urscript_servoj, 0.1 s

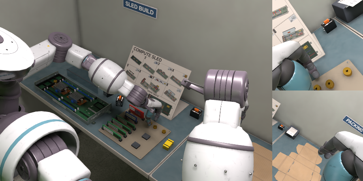R joints 2 81 62 119 90 -103 21, 429 -545 531, 0 0 -100, 100 0 0, 119, tips 21 -14 152, 30 130 154, 6 130 155. L joints 102 21 -110 95 44 -65 93, 743 -63 46, 0 0 -100, -100 0 0, 19, tips 21 -30 154, 23 -85 155, 9 -55 93. Torso joints 528. Base. Camera -206 -756 1133, 60 52 -60, 67 -75 2
servoj([0.0422, 1.4100, 1.0840, 2.0767, 1.5758, -1.7974, 0.3703]) # right
rq_move(0) # right
set_thumb([0.021, -0.014, 0.152]) # right
set_index([0.030, 0.130, 0.154]) # right
set_middle([0.006, 0.130, 0.155]) # right
servoj([1.7779, 0.3582, -1.9233, 1.6581, 0.7689, -1.1396, 1.6150]) # left
rq_move(214) # left
set_thumb([0.021, -0.030, 0.154]) # left
set_index([0.023, -0.085, 0.155]) # left
set_middle([0.009, -0.055, 0.093]) # left
set_torso([0.528])
set_base([0.000, 0.000, 0.0000])

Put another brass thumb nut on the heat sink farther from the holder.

servoj([1.7700, 0.3461, -1.9217, 1.6461, 0.7649, -1.1405, 1.6171]) # left
set_thumb([0.022, -0.030, 0.154]) # left
set_index([0.022, -0.085, 0.155]) # left
set_base([0.000, 0.000, -0.0003])
